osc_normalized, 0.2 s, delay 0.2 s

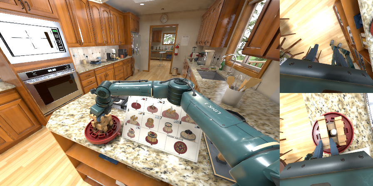R 559 58 155, 25 28 -93, 75 -66 0, 21. L 377 424 270, -1 2 -100, 15 -99 -2, 52. Base. Camera 116 -28 526, 83 -28 -48, -31 -95 0

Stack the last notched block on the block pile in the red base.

[-0.007, -0.011, -0.040, -0.005, 0.009, 0.000, 0.80, 0.000, 0.000, 0.000, 0.000, 0.000, 0.000, 0.05, 0.000, 0.000, 0.000]
